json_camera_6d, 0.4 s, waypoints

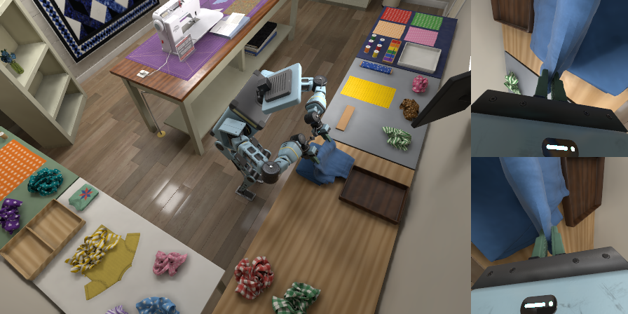R 514 33 1678, 66 65 37, 55 -9 -83, 9. L 622 -112 1772, 65 66 37, -55 9 83, 8. Base. Camera 1576, -8 -56 -82
{"right": {"position": [0.514, 0.033, 1.678], "rotation": [0.507, -0.752, 0.423, 0.553, -0.092, -0.828], "gripper": 0.009}, "left": {"position": [0.622, -0.112, 1.772], "rotation": [-0.518, 0.743, -0.424, -0.554, 0.086, 0.828], "gripper": 0.008}, "base": [0.000, 0.000, 0.000]}

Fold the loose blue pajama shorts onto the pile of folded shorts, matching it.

{"right": {"position": [0.474, 0.037, 1.724], "rotation": [0.503, -0.755, 0.421, 0.519, -0.125, -0.846], "gripper": 0.005}, "left": {"position": [0.582, -0.108, 1.818], "rotation": [-0.517, 0.745, -0.423, -0.520, 0.119, 0.846], "gripper": 0.004}, "base": [0.000, 0.000, 0.000]}
